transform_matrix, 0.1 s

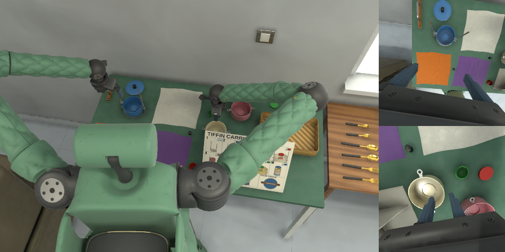R 683 -293 111, 0 0 -100, 99 -14 0, 34. L 674 233 348, 13 -4 -99, -28 -96 0, 110. Base. Camera -306 -233 1672, 51 5 -86, 2 -100 -5
right matrix: 0.144 0.990 0.001 0.683 0.990 -0.144 0.004 -0.293 0.004 0.000 -1.000 0.111; gripper: 0.034
left matrix: 0.951 -0.280 0.130 0.674 -0.278 -0.960 -0.038 0.233 0.135 0.000 -0.991 0.348; gripper: 0.110
base: 0.000 0.000 0.000

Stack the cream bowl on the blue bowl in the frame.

right matrix: 0.144 0.990 0.001 0.683 0.990 -0.144 0.004 -0.294 0.004 0.000 -1.000 0.105
left matrix: 0.951 -0.280 0.130 0.674 -0.277 -0.960 -0.039 0.233 0.135 0.001 -0.991 0.348
